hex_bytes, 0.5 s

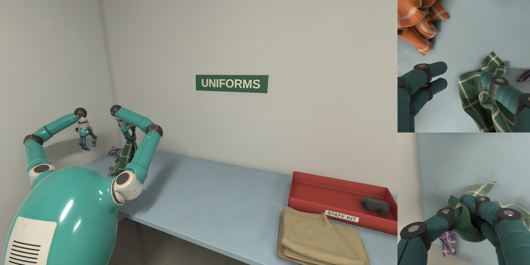R -449 483 1366, 20 89 42, -25 46 -85, 0, tips 0 -8 146, 12 4 148, -12 6 147. L -740 533 1356, 4 100 8, 38 -9 92, 40, tips 0 29 146, 12 -28 147, -12 -28 147. Base. Camera 735, -1 32 95, 100 3 0

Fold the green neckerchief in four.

AFA65A49EA978668BDFF3800800800800800800800800800800800800800800800AEC800800800800800800800800800800800800
